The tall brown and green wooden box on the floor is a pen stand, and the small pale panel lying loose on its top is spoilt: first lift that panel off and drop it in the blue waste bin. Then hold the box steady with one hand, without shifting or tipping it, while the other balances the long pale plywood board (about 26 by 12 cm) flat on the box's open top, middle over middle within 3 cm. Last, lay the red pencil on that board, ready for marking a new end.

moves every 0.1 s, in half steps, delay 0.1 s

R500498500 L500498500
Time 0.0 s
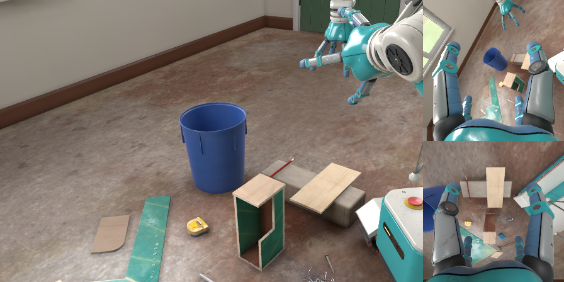C529 R581606531500600501502501400126t500427623i572500623m500572623r428500623e616510578 L551560412490535593599497512126t500573623i573500623m500427623r427500623e597588326

R503504500e493498498 L500504500e499500490
R503518500e481498493 L500518500e495502473
R503534500e496534501 L502536499500500497500e493512464
R500546500500500497500e485538497 L500548500e494522465
R501550502e472528492 L500550500e495528470
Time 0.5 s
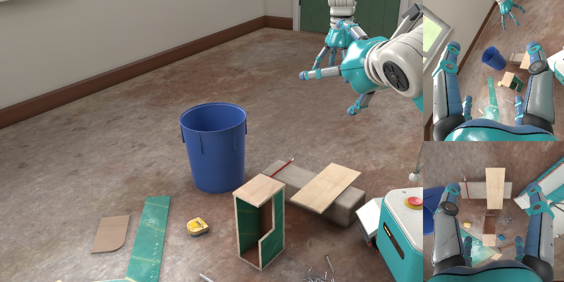C529 R582613531501600501502500400126t500427623i572500623m500572623r428500623e613514578 L550567412491535593599496512126t500573623i573500623m500427623r427500623e596590319

R498544501e483532496 L502546499e492530475
R496538501501500504500e497540500 L503538500e490532479
R494532502e499534498 L501534502e487530482
R501532502500500500500e499532498 L503530500500500503500e483526480
R505524503500502497500e507530502 L502514499e479518481
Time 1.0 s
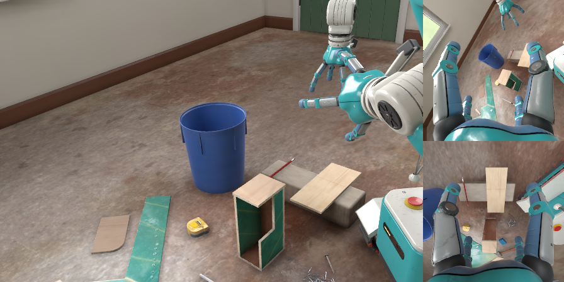C529 R581625531501600501502501400126t500427623i572500623m500572623r428500623e610523577 L551579412490535593599496512126t500573623i573500623m500427623r427500623e593598314

L502500499e487502488
Le496496495
hold
L500500500500500500500
hold
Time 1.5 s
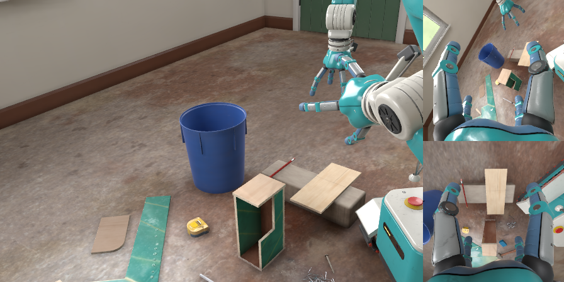C529 R582626531501600501502501400126t500427623i572500623m500572623r428500623e611525577 L551579412490535593599497512126t500573623i573500623m500427623r427500623e591599312

Ri501500499r499500499
Ri507500497r493500497
Ri512500494r488500494
Ri519500489r481500489
hold
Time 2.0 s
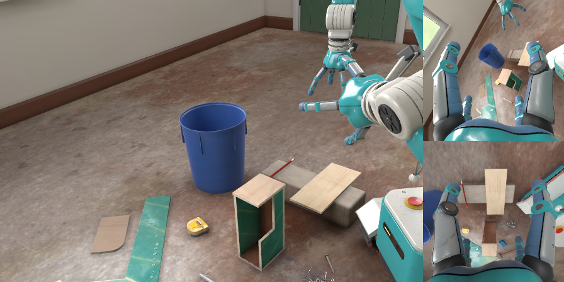C529 R582626531501600501502501400126t500427623i584500618m500572623r416500618e611525577 L551579412490535593599497512126t500573623i573500623m500427623r427500623e591599312

Ri511500492r489500492
Ri506500495r494500495
hold
Ri502500498r498500498
hold
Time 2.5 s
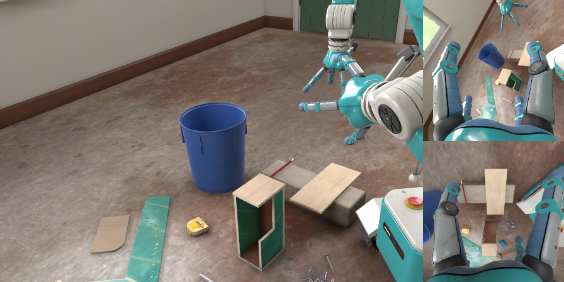C529 R582626531501600501502501400126t500427623i596500609m500572623r404500609e611525577 L551579412490535593599497512126t500573623i573500623m500427623r427500623e591599312

R500498503
R497498505501500502500i502500498r498500498
R493496511503500503500
R490496513501500504500
R487498519502500506500e517506504
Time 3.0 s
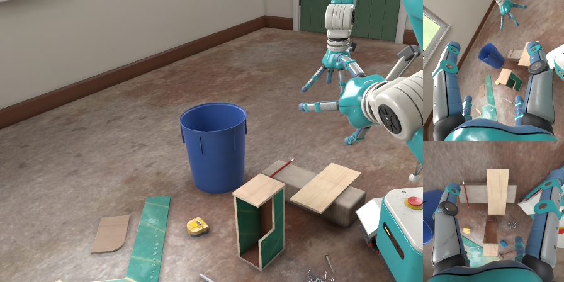C529 R580626533499600502502502400126t500427623i594500610m500572623r406500610e613525578 L551579412490535593599497512126t500573623i573500623m500427623r427500623e591599312

R486500520504500507500e517510504
R482500523504502507500e521512506 L501498502
R482500525504502507500e524514506
R481500527502502509500e528520505
R479502525502502509500e522520505
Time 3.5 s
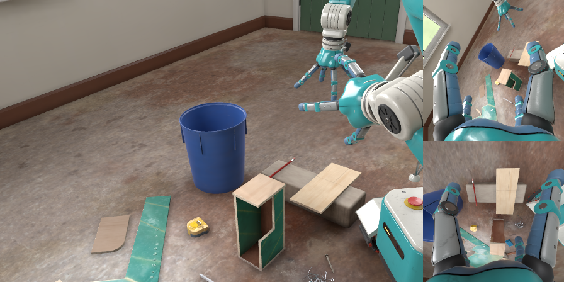C529 R575626540492600505500505400126t500427623i594500610m500572623r406500610e619529579 L551579412490535593599497512126t500573623i573500623m500427623r427500623e591599312

R478506524502500509500e524526506
R476508521501500510500e524532506
R474512516499500511500e524538506
R475516513498500510500e522548505
R472518508496498508500e515554503
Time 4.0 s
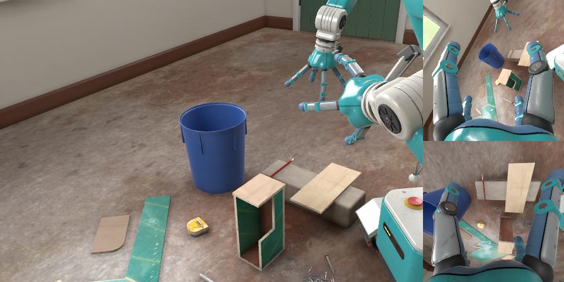C529 R568629545484599505499505400126t500427623i594500610m500572623r406500610e625538581 L551579412490535593599497512126t500573623i573500623m500427623r427500623e591598312

R470522499496496508500e511558504
R468526490495494510500e506564500 Le498500501
R466528482494492508500e500570497
R464528470492490506500e493572495
R461530460491488508500e482570491
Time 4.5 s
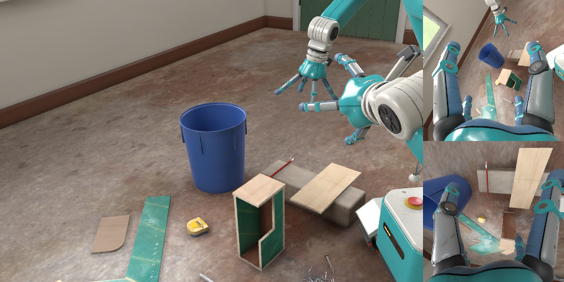C529 R559637542477597499505500400126t500427623i594500610m500572623r406500610e626555580 L551579412490535593599497512126t500573623i573500623m500427623r427500623e591599312

R456528451491486508500e471570488
R454528442491482508500e469572485
R456526435491480508500e460566481
R455522428492478506500
R454516424492476506500
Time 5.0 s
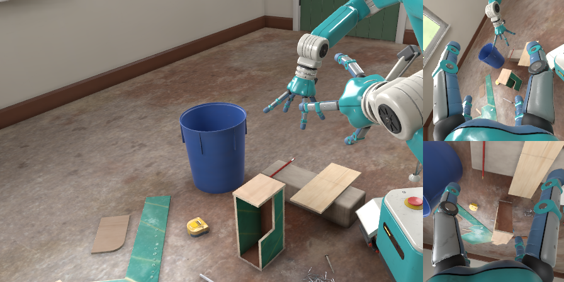C529 R547645526472595487522493403126t500427623i594500610m500572623r406500610e616573576 L551579412490535593599497512126t500573623i573500623m500427623r427500623e591599312

R454512421494474508500e444552471
R456508420495474507500e439542471
R459504417496474508500e436538468
R464500420498474507500e439532468
R467496423499474508500e440524467
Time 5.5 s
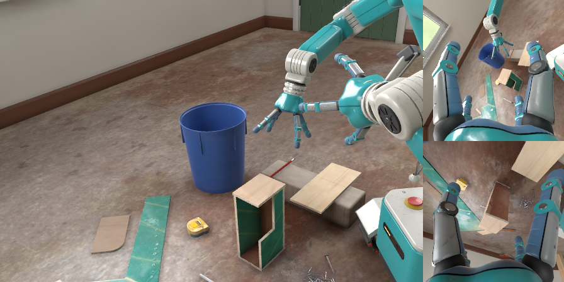C529 R535647504471593477545492411126t500427623i594500610m500572623r406500610e600585568 L551579412490535593599497512126t500573623i573500623m500427623r427500623e591599312

R469494429499474508500e443518467
R473492434501476507500e447514469
R478492440501478507500e451512470
R482490447502480509500e457506474
R484492456502484506500e464504476
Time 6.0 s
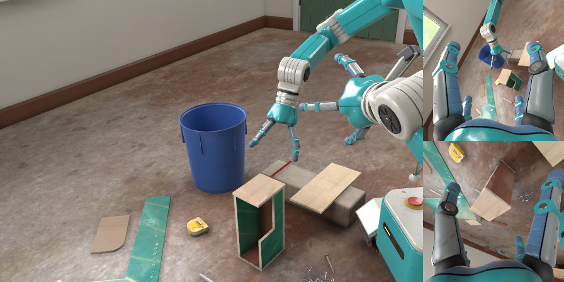C529 R528646487470591471563496423126t500427623i594500610m500572623r406500610e586588560 L551579412490535593599497512126t500573623i573500623m500427623r427500623e591599312

R486490462502486506500e469502479
R492492472501490504500e477502485
R495492481503492503500e483500489
R497494487501494502500
hold
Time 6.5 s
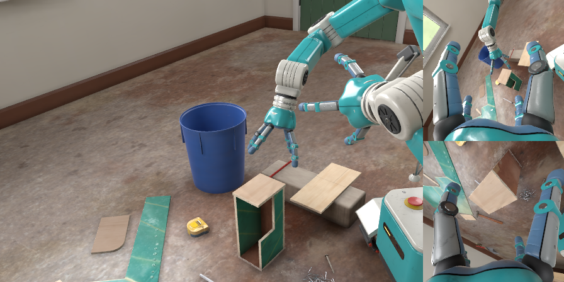C529 R525645480470591470570500429126t500427623i594500610m500572623r406500610e580589556 L551579412490535593599497512126t500573623i573500623m500427623r427500623e591599312

hold
hold
hold
hold
R501496502
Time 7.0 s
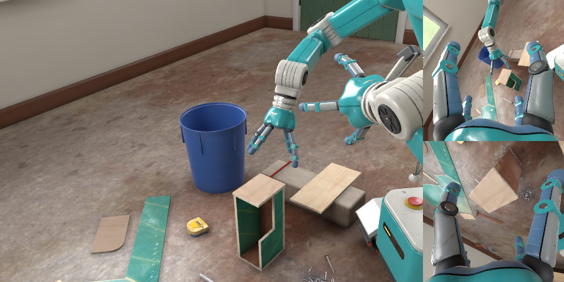C529 R525645480470591470570500429126t500427623i594500610m500572623r406500610e580589556 L551579412490535593599497512126t500573623i573500623m500427623r427500623e591599312

R501494502
hold
hold
hold
R493510495t500507500i502500498m500494500r498500498
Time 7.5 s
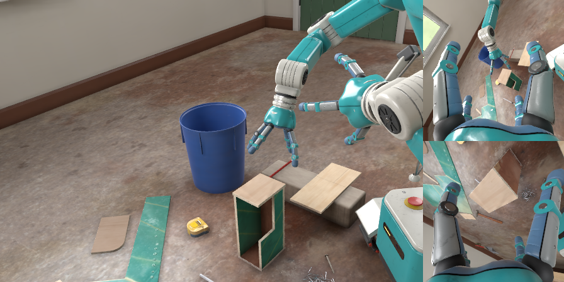C529 R525645480470591470570500429126t500427623i594500610m500572623r406500610e580588556 L551579412490535593599497512126t500573623i573500623m500427623r427500623e591599312

R485526492t500511501m500491501
R478542490500502500500t500510503i501500499m500485504r499500499
R473548486t500500499i502500498m500499499r498500498
R474550485t500499498m500500498
R477550485t500499498
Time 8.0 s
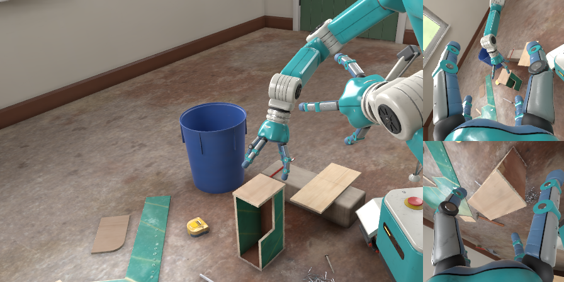C529 R519656477470591470570500428113t500436624i593500611m500562624r407500611e578594549 L551579412490535593599497512126t500573623i573500623m500427623r427500623e591599312

R484544487t500503500m500498499
R488538489t500512502i502500498m500483502r498500498
R489530491t500527500i499500500m500462498r501500500
R492520494t500503500i503500497m500494500r497500497
R497510497t500490498i503500497m500514498r497500497
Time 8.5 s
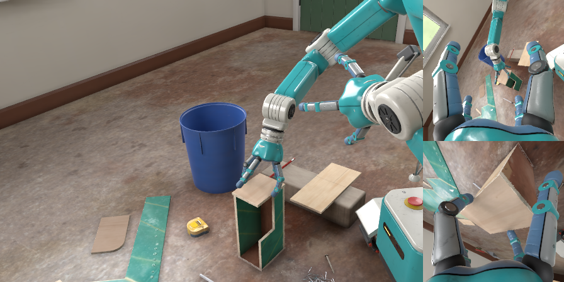C529 R516665474470590470570500428085t500449624i591500613m500547624r409500613e577598543 L551579412490535593599497512126t500573623i573500623m500427623r427500623e591599312

R502508499502500499500t500489498i504500497m500517498r496500497
Rm500512499
Rt500499500m500504500
Ri503500497r497500497
Rt500510501m500496500
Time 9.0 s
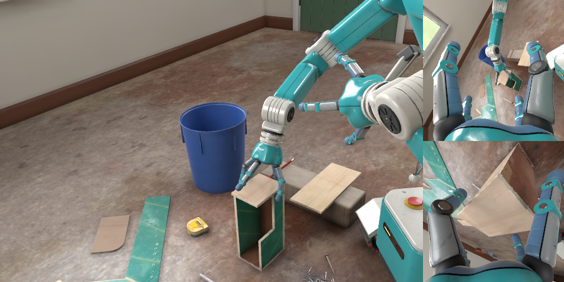C529 R516667474470591471570500428110t500439623i594500611m500562623r406500611e576599543 L551579412490535593599497512126t500573623i573500623m500427623r427500623e591599312

Rt500514500m500489500
Rt500510500m500489500
Rm500489500
Rt500502500m500488500
Rt500493500m500499500
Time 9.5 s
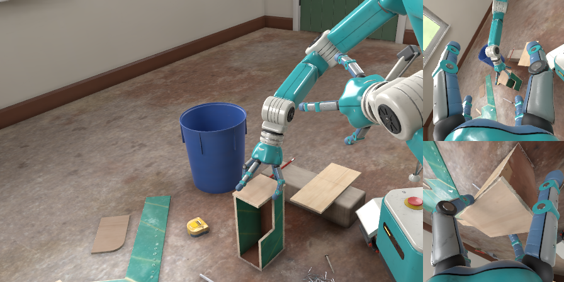C529 R516667474470591471570500428086t500450623i593500612m500550623r407500612e576599543 L551579412490535593599497512126t500573623i573500623m500427623r427500623e591599312

Rt500499500i503500498m500493500r497500498
Rt500508500i499500500m500486499r501500500
Rt500517499i497500503m500475496r503500503
Ri495500504m500478496r505500504
Rt500517498i495500504m500476495r505500504
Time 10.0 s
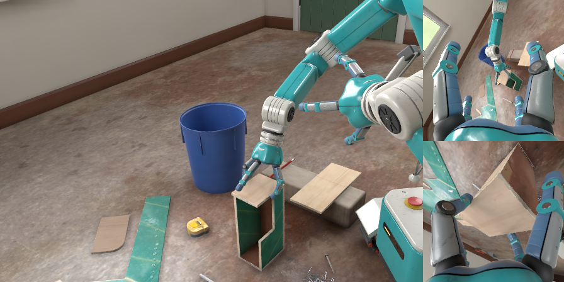C529 R516667474470591471570500428084t500449623i591500613m500546623r409500613e576599543 L551579412490535593599497512126t500573623i573500623m500427623r427500623e591599312

R500496500i494500504r505500504
Ri494500504r506500504
Ri495500503r504500503
Ri495500503
R500486503
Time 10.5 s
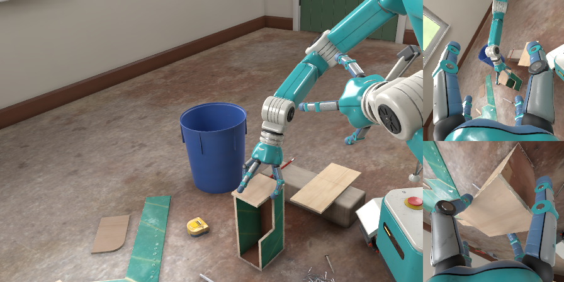C529 R516667474470591471570500428083t500449623i583500619m500546623r416500618e576599543 L551579412490535593599497512126t500573623i573500623m500427623r427500623e591599312

R500468506i496500502r500500499
R498448507
R496430511
R492420522500502500500i497500501
R488414539500506500500
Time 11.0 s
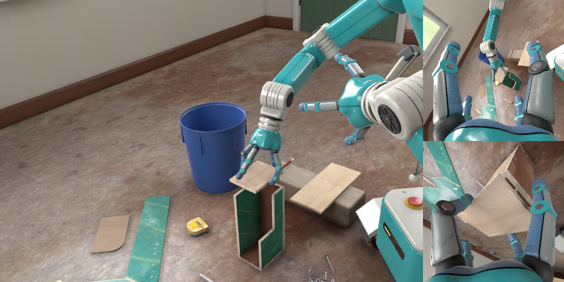C529 R515653477470591471569500428083t500449623i578500621m500546623r419500620e575592548 L551579412490535593599497512126t500573623i573500623m500427623r427500623e591599312

R481424561498512501500
R474446584500518503500i498500501
R472472597498522501500
R469488602498522501500
R468496605500524503500
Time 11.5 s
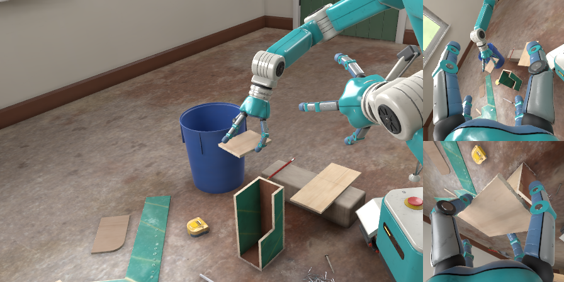C529 R508641499464590475557500418083t500449623i575500622m500546623r419500620e579581561 L551579412490535593599497512126t500573623i573500623m500427623r427500623e591599312

R468498608500524503500
R468498608500524503500
R470500607500524503500
R468498605500524503500
R468498605500524503500
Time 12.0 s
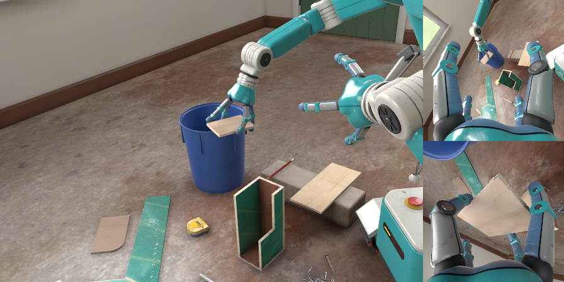C529 R500641528458589483537500407083t500449623i575500622m500546623r419500620e585575567 L551579412490535593599497512126t500573623i573500623m500427623r427500623e591599312

R467498606500524503500
R468502605500524503500
R468506605500522503500
R470512604500520503500
R470518601500518503500
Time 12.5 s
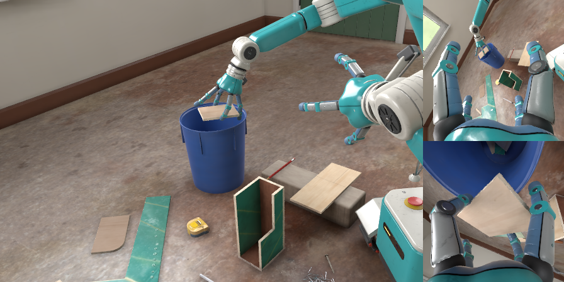C529 R491643556453588492517500402083t500449623i575500622m500546623r419500620e585574567 L551579412490535593599497512126t500573623i573500623m500427623r427500623e591599312

R471522593500516503500
R473522580501512502500
R479518565500510500500
R488510542
hold
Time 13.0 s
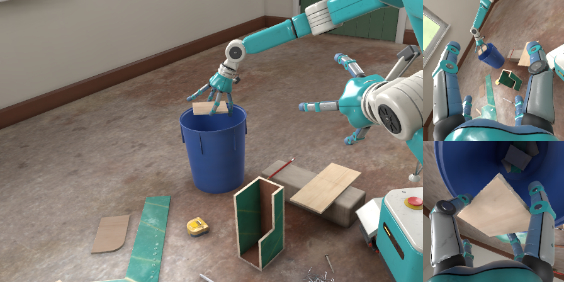C529 R485648576452587496507499400083t500449623i575500622m500546623r419500620e577578561 L551579412490535593599497512126t500573623i573500623m500427623r427500623e591599312

hold
hold
R501498502
hold
hold
Rt500508500m500488499r498500499
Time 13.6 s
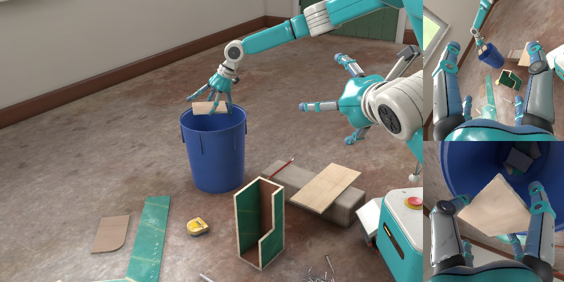C529 R485649576452587496507500400083t500449623i575500622m500546623r419500620e577578561 L551579412490535593599497512126t500573623i573500623m500427623r427500623e591599312

Rt500499500m500500501r499500500
Rt500499500m500502500
Rt500498500m500503500
Rt500497500m500503499r501500500
Rt500494501i506500497m500508500r496500497
Rt500495500i512500494m500509500r490500493
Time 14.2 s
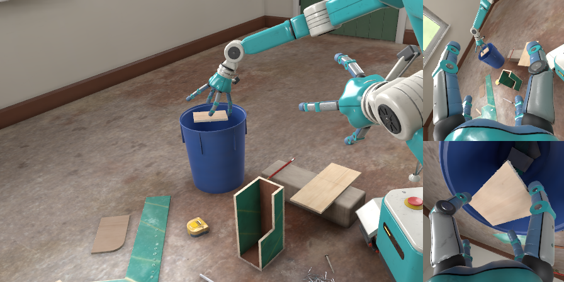C529 R485649576451587496507500400091t500445623i575500622m500549623r420500620e577578561 L551579412490535593599497512126t500573623i573500623m500427623r427500623e591599312

Rt500498500i512500493r489500493
Rt500501499i511500493r489500492
Ri509500493
Ri508500493r496500496
Ri506500495
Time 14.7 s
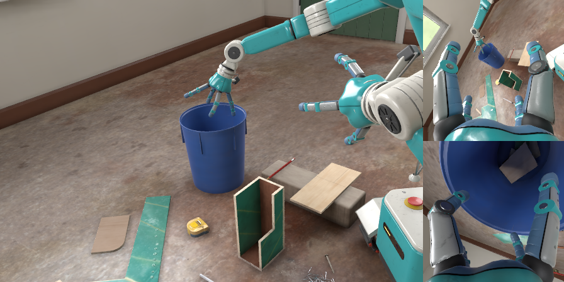C529 R485649576452587496507500400101t500443623i591500613m500557624r406500610e577578561 L551579412490535593599497512126t500573623i573500623m500427623r427500623e591599312

Rt500499500r498500498
L501498502502500499500
L498496507508500494500
L493494516520500483500e506516513
Rr497500497 L484492527534498472500e509526524
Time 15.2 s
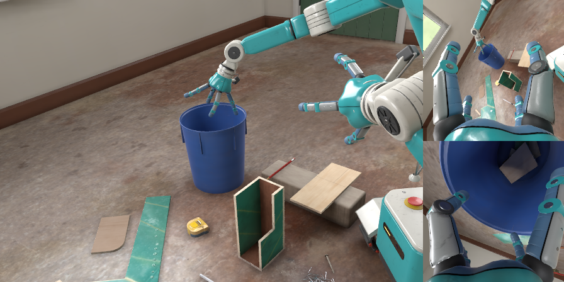C529 R485649576451587496507500400102t500442623i596500608m500557624r406500611e577578561 L550579414491532594599493511126t500573623i573500623m500427623r427500623e592600314

Rr497500497 L474490535546494461500e515538537
Rr498500498 L458492538557488449500e521546550
L437502537565482437500e528552561
L419524534569474426500e532554572
Rr498500498 L404558532567466415500e540554581
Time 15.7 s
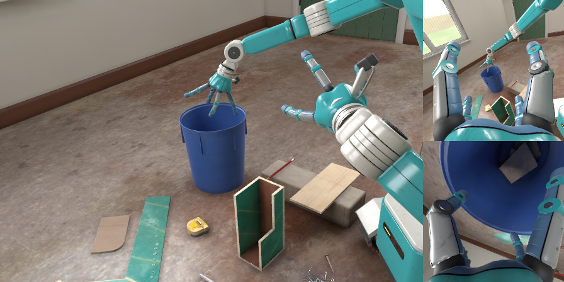C529 R485649576452587496507500400102t500442623i596500608m500557624r407500611e577578561 L538577423486487598583445505126t500573623i573500623m500427623r427500623e597612328

L401598531562460406500e545550588
L412642535553456398500e547544593
Rr498500498 L437686546540454393500e550536596
L474714559528458390500e550526596
Rr498500498 L517724570516466392500
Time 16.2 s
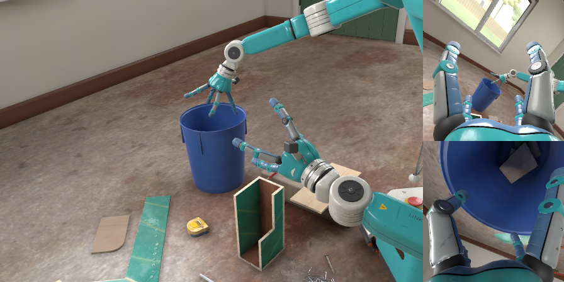C529 R485649576452587496507500400102t500442623i596500608m500557624r408500612e577578561 L514613433432482572508402483126t500573623i573500623m500427623r427500623e610623353

Rr498500498 L557714577506474398500e544510586
Rr498500498 L588692580501482408500e537504578
L603656575497490422500e529498565
L601620564494496434500e523496552
Rr496500497 L584580550494500450500e515496540
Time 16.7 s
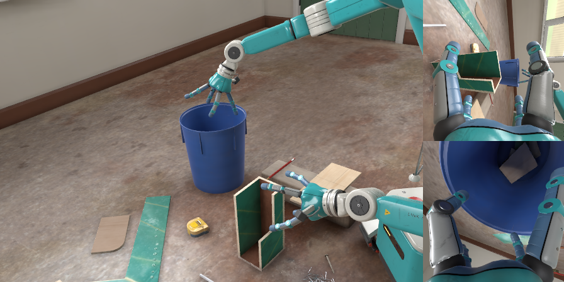C529 R485648576452587496507500400102t500442623i596500608m500557624r410500614e577578561 L533666452430542558436428474126t500573623i573500623m500427623r427500623e620624372

L558546532497500469500
L530518517498500486500
Rr497500497 L508504504
Rr497500497
Rr497500497
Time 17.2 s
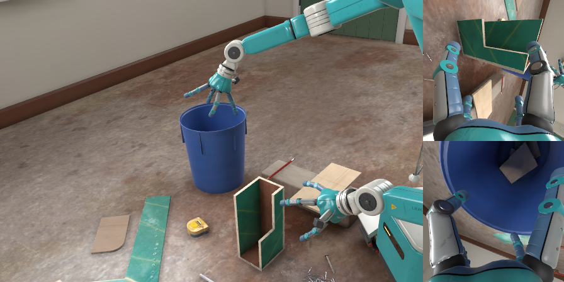C529 R485649576451587496507500400102t500442623i596500608m500557624r407500611e577578561 L543676458440556557423441476126t500573623i573500623m500427623r427500623e621623376

hold
hold
hold
L500494500
hold
L500496500
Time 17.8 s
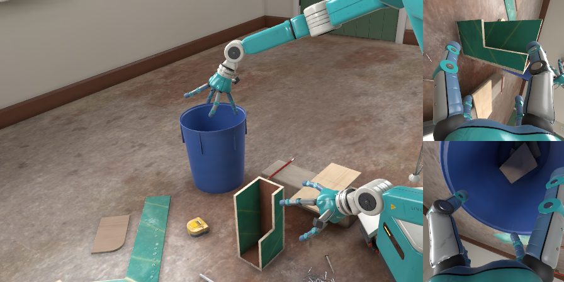C529 R485649576452587496507500400102t500442623i596500608m500557624r407500611e577578561 L543675458440556557423441476126t500573623i573500623m500427623r427500623e621623376

hold
hold
hold
Le481502484
Le466502472
L499496498e460502468
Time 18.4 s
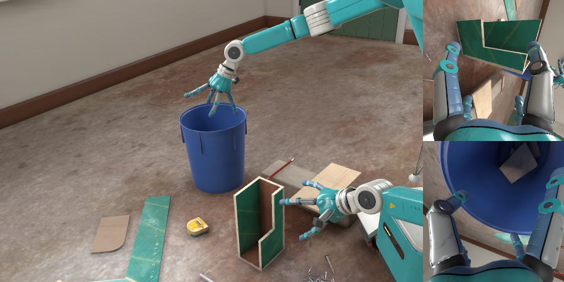C529 R485649576452587496507500400102t500442623i596500608m500557624r407500611e577578561 L543675458440556557423441476126t500573623i573500623m500427623r427500623e618624373

Le457500471
Le456498472
Le451494473
L500498500e448492476
R507492496t500493500m500508499 L496502501t500492500i492500500m500508500r508500500e454492486
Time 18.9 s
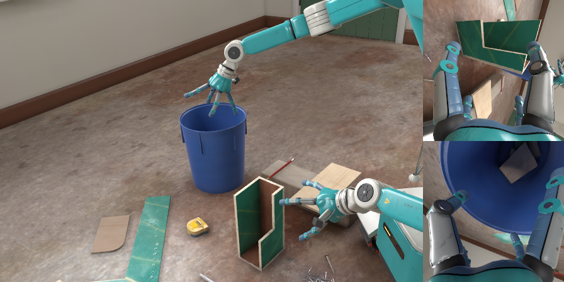C529 R485649576451587496507500400102t500442623i596500608m500557624r407500611e577578561 L543675458440556557423441476126t500573623i573500623m500427623r427500623e605623366

R519484489502496499500t500488501m500514500 L490508506t500488500i488500500m500512500r512500500e471494506
R534476482503492495500t500489500 L480512514t500489500i489500500m500511500r511500500
R548472473504490492500 L476518521t500491499i490500499m500510499r510500499
R561474464505486490500 L472520526t500494500i496500500m500504500r504500500
R573480457504480489500 L474520525t500496500i496500500m500504500r504500500
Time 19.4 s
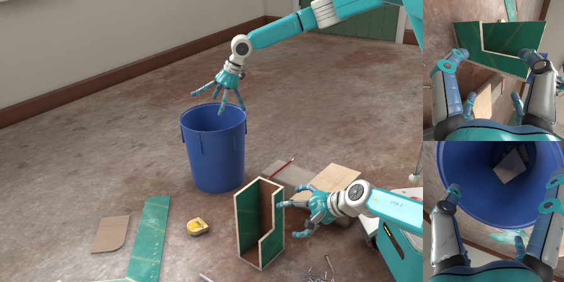C529 R495644570456590496515502401126t500429623i596500608m500572623r407500611e586572569 L538680462440556557423441476101t500557623i557500623m500443623r443500623e600621372

R584488450504478486500 L475518523t500503501i495500501m500505501r505500501
R587496448506476485500 L480518520t500503500i498500500m500502500r502500500
R591502447507474484500 L483512517t500501500
R588504446507476484500 L488510513t500495500i494500500m500506500r506500500
R590506445507476484500 L491506508t500497500i500500499m500500499r500500499
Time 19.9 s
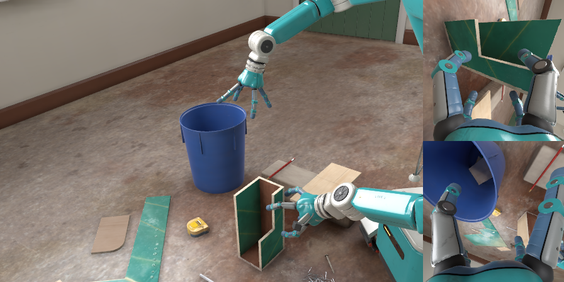C529 R518644556470595494536505407126t500429623i596500608m500572623r407500611e597562576 L532685468440556557422442476097t500557624i553500623m500447623r447500623e597617384

R588512446506476485500 L495502504t500496500i496500500m500504500r504500500
R587518448506478485500 Lt500499500i503500500m500497500r497500500
R585526449506478485500
R581532450505480488500 L502496499
R581540450504482489500
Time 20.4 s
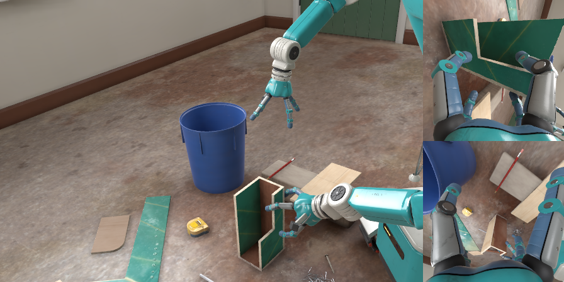C529 R541651542485599495555504417126t500429623i596500608m500572623r407500611e601560577 L532685468440556557422442476095t500554624i554500623m500446623r446500623e597617385

R579548451504484489500
R573554454504486489500
R572558455504486492500
R569558455504488492500
R569558458504488492500
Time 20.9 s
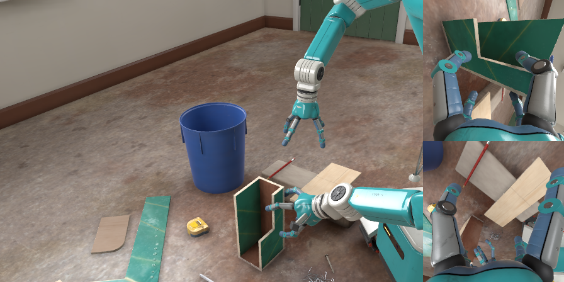C529 R561666530495600497566502425126t500429623i596500608m500572623r407500611e605573575 L532685468440556557422442476095t500554624i554500623m500446623r446500623e597617385

R563554460503488495500
R557548465503490495500
R545538473502492496500
R531524481502494496500
R515510490
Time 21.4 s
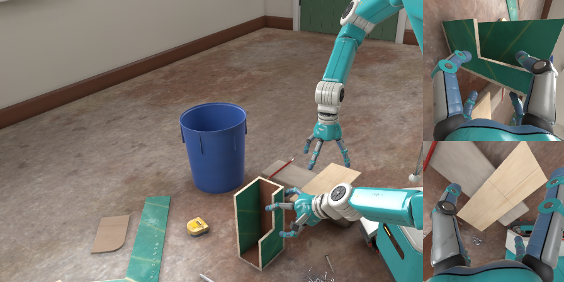C529 R575678521500600500572500431126t500429623i596500608m500572623r407500611e609584570 L532685468440556557422442476095t500554624i554500623m500446623r446500623e597617385

hold
hold
hold
R500516500m500499500 L501498502t500491500i493500500m500507500r507500500e493498501
R500536500 L500498503t500487500i489500500m500511500r511500500e491496502
R499552498500502500500 L500498503i489500500m500511500r511500500e491496502
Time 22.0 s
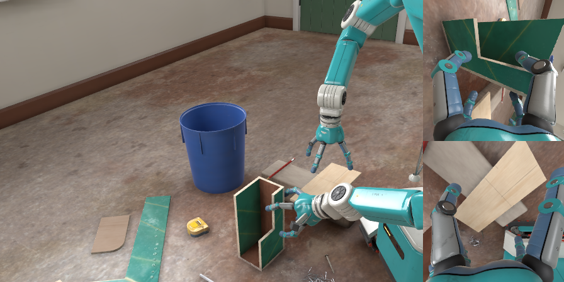C529 R575681521500600500572500431126t500429623i596500608m500571624r407500611e610587569 L532685468440556557422441476087t500549624i551500623m500449623r449500623e596617385

R499560498 L500494506i489500500m500511500r511500500e493496504
R499560498 L500496503t500501500i495500500m500505500r505500500e496498501
R500554500 Lt500505500i499500500m500501500r501500500e498500501
R499544498 Lt500496499i496500499m500504499r504500499
R499538498 Lt500492498i492500498m500508498r509500498
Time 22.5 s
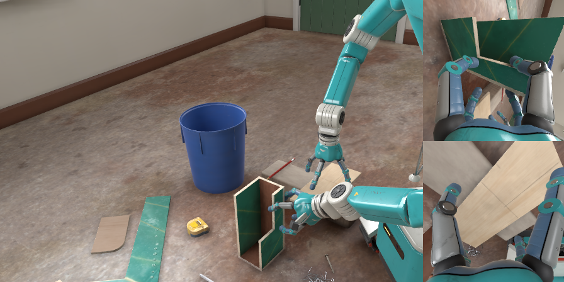C529 R575697521500600500572500430126t500429623i596500608m500570624r407500611e609596562 L532685469440556557422442476073t500545624i541500623m500459623r459500623e595616386

R500530500 Lt500492499
R501522502 Lt500492499i493500499m500507499r510500499
R500510500
Lr509500499
hold
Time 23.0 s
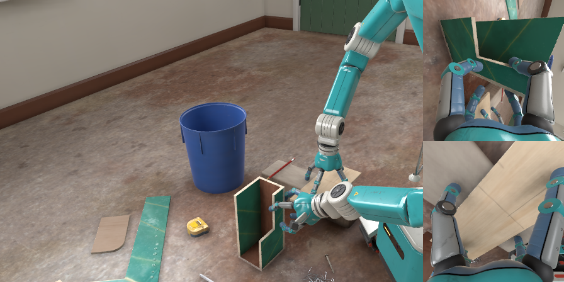C529 R574703521500600501572501430126t500428623i596500608m500571623r407500611e609599559 L532685469440556557422442476059t500542623i531500622m500469622r461500623e595616386

Rt500501501
Rt500506501m500496500 Lt500495500i502500501m500498501r506500499
R500502500t500513500m500488500 Li503500501m500497501r505500499
R500500500m500487500 Li504500501m500496501
Rt500513501m500486501 Lt500495499r505500499
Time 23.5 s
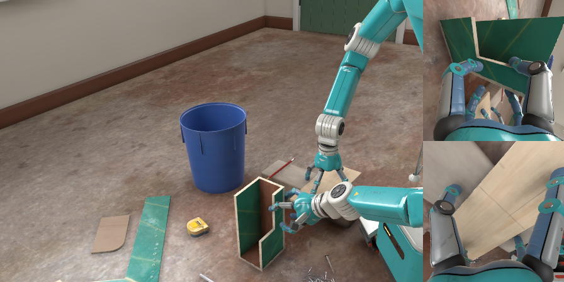C529 R574703521499600501572501430117t500435622i596500608m500565622r407500611e609599559 L532685469440556557422442476062t500542623i533500623m500467623r461500623e595616386

Rt500511501m500486501 Lt500494499i500500499m500500499r507500499
Rm500491501 Lt500493499i497500499m500503499r509499499
R504502499t500509501m500499501
Rt500501502m500491502 Lr509499498
Rt500510502i496500503m500477501r499500499 Lr509499498
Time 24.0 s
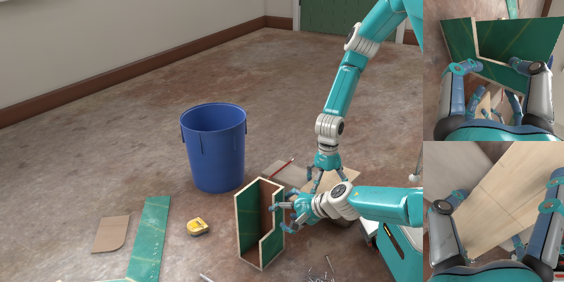C529 R574702521500600500572500430107t500440623i596500608m500560623r407500611e609599560 L532685469440556557422442476060t500542623i532500622m500468622r461500623e595616386

Rt500519502i495500504m500465498r502500502 Lr508499499
Rt500523501i495500504m500464497r505500504 Li501500500m500499500r507499499
Rt500526499i495500504m500464495r505500504 Lt500494499r507499499
Rt500527499i495500504r505500504 Lt500495499i502500500m500498500r506499499
R501502502t500525499i494500504m500464495 Lt500494499i501500500m500499500r507499499
